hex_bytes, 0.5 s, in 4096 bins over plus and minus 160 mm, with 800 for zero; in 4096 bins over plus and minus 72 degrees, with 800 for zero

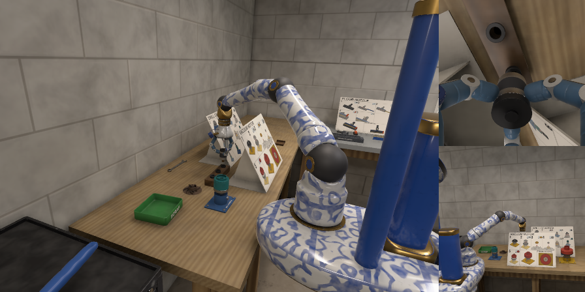R 34 452 1199, 0 100 0, -29 0 96, 30, tips 0 -23 132, 20 11 132, -20 12 132. Base. Camera 1416, 1 32 95, 100 -3 0

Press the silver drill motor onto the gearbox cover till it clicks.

9C53EF564800800800E4A8008397DB7B47DA7C183A7E07BB800800800
